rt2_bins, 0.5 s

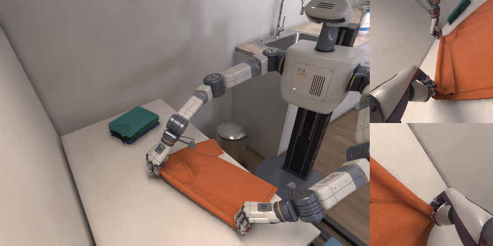R 821 -300 817, 11 -20 -97, 99 9 9, 0, tips 8 50 120, 21 52 125, 3 62 128, -13 50 122, -27 51 109. L 785 102 816, 34 -22 -91, -40 85 -35, 0, tips 16 -43 124, 22 -55 127, 6 -52 126, -12 -47 122, -28 -49 109. Base. Camera 1179 300 1567, -54 -60 -59, -70 71 -8

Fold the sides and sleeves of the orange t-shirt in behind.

0 133 128 123 127 130 128 255 128 128 128 128 128 128 128 128 128 128 128 128 128 128 128 134 128 125 128 130 128 255 128 128 128 128 128 128 128 128 128 128 128 128 128 128 128 128 128 128
